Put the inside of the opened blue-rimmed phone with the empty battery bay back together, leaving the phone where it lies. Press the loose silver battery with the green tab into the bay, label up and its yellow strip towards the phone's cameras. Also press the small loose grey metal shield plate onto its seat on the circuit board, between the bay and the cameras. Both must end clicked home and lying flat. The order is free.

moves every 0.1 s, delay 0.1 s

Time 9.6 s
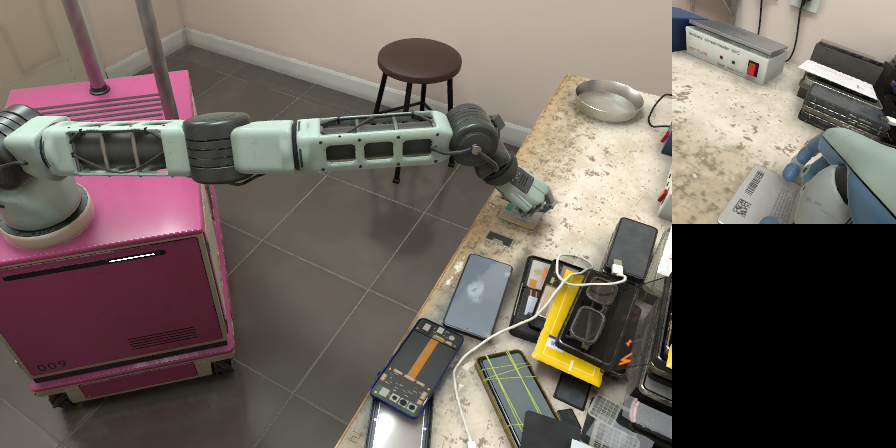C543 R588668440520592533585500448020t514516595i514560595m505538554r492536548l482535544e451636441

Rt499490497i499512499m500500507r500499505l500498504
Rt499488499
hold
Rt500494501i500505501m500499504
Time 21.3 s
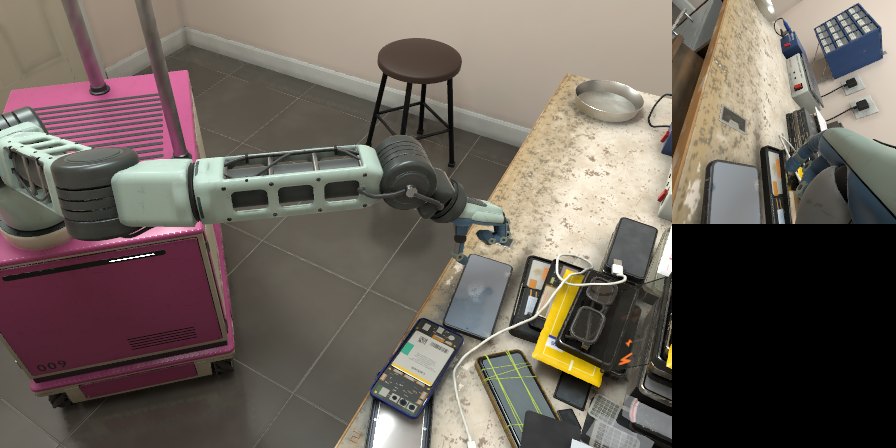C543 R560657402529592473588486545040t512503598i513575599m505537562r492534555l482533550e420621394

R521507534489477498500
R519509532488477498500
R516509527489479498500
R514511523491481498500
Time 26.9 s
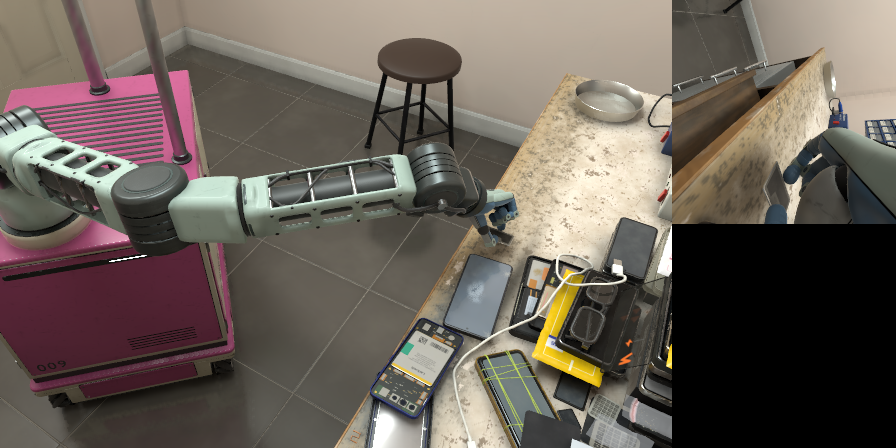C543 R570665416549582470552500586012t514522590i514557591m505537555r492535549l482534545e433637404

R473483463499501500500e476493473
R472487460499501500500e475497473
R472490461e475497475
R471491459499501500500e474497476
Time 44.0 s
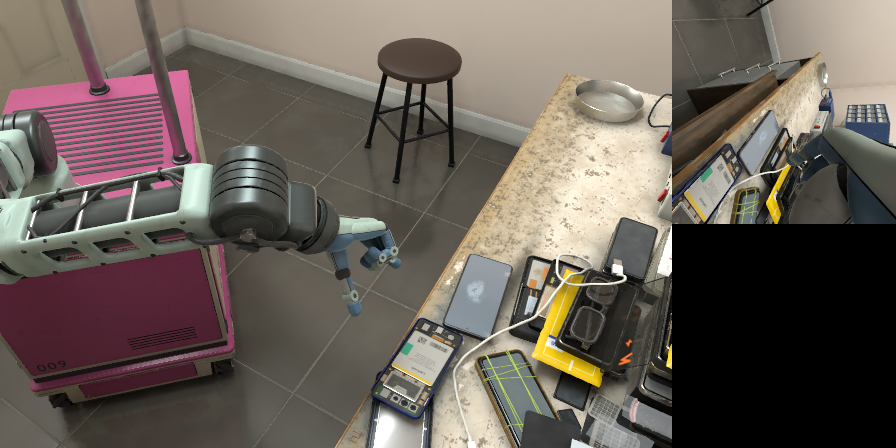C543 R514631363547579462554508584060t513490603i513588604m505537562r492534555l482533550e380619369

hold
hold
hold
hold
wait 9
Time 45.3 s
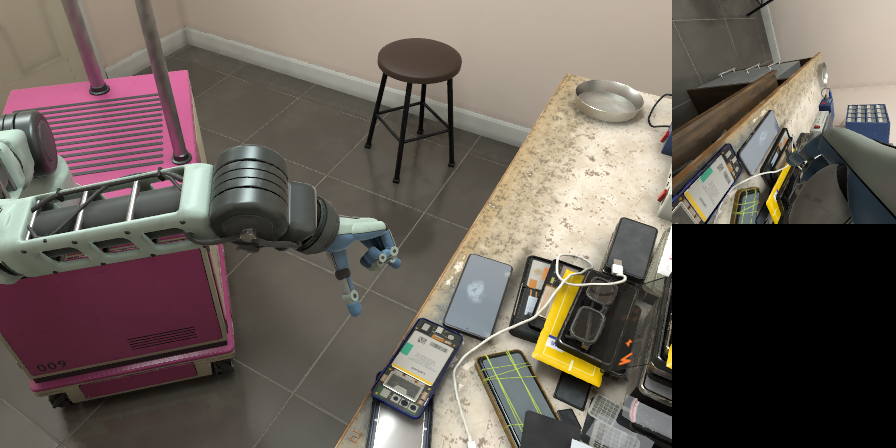C543 R514631363547579462554508584060t513490603i513588604m505537562r492534555l482533550e380619369

done
